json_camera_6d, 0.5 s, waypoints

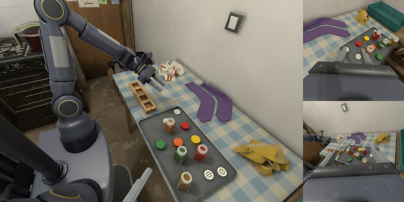R 39 169 237, 47 -38 80, 81 55 -21, 110. L 50 -74 705, 76 64 15, -34 58 -74, 45. Base. Camera 1453, 1 -71 -70
{"right": {"position": [0.039, 0.169, 0.237], "rotation": [0.359, -0.740, -0.569, 0.808, 0.551, -0.208], "gripper": 0.110}, "left": {"position": [0.050, -0.074, 0.705], "rotation": [0.558, -0.514, -0.652, -0.339, 0.576, -0.744], "gripper": 0.045}, "base": [0.000, 0.000, 0.000]}

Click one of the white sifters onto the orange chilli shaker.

{"right": {"position": [0.039, 0.169, 0.237], "rotation": [0.354, -0.742, -0.570, 0.810, 0.548, -0.211], "gripper": 0.110}, "left": {"position": [0.133, -0.023, 0.752], "rotation": [0.546, -0.306, -0.780, -0.543, 0.581, -0.607], "gripper": 0.045}, "base": [0.000, 0.000, 0.000]}
